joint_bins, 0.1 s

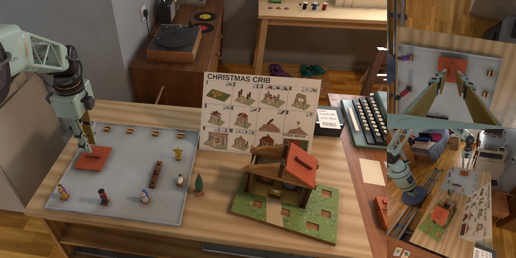R joints -15 47 76 0 57 105, 921 240 95, 0 0 -100, 100 1 0, 32. Torso joints 17. Base. Camera 185 -286 888, 73 13 -67, 16 -99 -2

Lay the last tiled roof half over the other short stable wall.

128 129 129 128 126 128 47 128 128 128 128
